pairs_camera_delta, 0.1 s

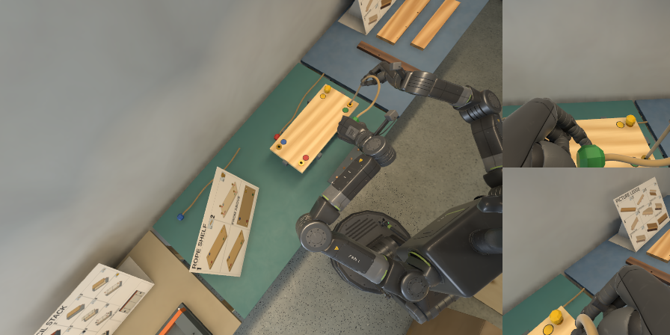R 436 -334 1041, -56 17 81, 20 -92 33, 0, tips 16 35 125, 17 51 125, 6 45 63, -10 43 56, -22 42 51. L 366 -164 962, 42 -30 86, 85 45 -26, 14, tips 15 -27 124, 15 -65 125, 7 -45 62, -10 -43 56, -22 -42 51. Base. Camera 2162, -13 -31 -94

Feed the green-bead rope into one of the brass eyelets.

R: position x=+0 y=+0 z=+0 rotation rx=+0.0 ry=+0.1 rz=+0.0 thumb thumb_x=+2 thumb_y=+29 thumb_z=-12 index index_x=+5 index_y=-28 index_z=-14 middle middle_x=+0 middle_y=+0 middle_z=+0 ring ring_x=+0 ring_y=+0 ring_z=+0 little little_x=+0 little_y=+0 little_z=+0 | L: position x=+0 y=+0 z=+0 rotation rx=-0.1 ry=+0.0 rz=+0.0 grip=-13 thumb thumb_x=+3 thumb_y=-25 thumb_z=-8 index index_x=+3 index_y=+24 index_z=-8 middle middle_x=+0 middle_y=+0 middle_z=+0 ring ring_x=+0 ring_y=+0 ring_z=+0 little little_x=+0 little_y=+0 little_z=+0 | base forward=+0 left=+0 turn_left=+0.0
